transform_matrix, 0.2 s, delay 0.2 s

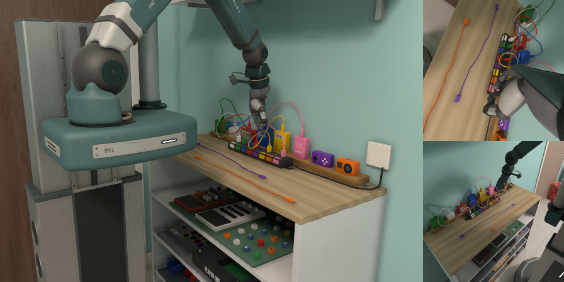R 12 529 137, 50 -6 -86, -72 52 -45, 10, tips 17 29 106, 18 65 107, 6 43 74. Base. Camera 813 -273 376, -78 58 -24, 60 80 1
matrix: -0.479 -0.721 0.501 0.012 -0.850 0.523 -0.059 0.529 -0.219 -0.454 -0.863 0.137; gripper: 0.010; thumb: 0.017 0.029 0.106; index: 0.018 0.065 0.107; middle: 0.006 0.043 0.074
base: 0.000 0.000 0.000

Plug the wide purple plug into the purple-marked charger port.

matrix: -0.218 -0.795 0.566 0.004 -0.964 0.265 0.001 0.513 -0.151 -0.545 -0.824 0.139; gripper: 0.011; middle: 0.006 0.044 0.074
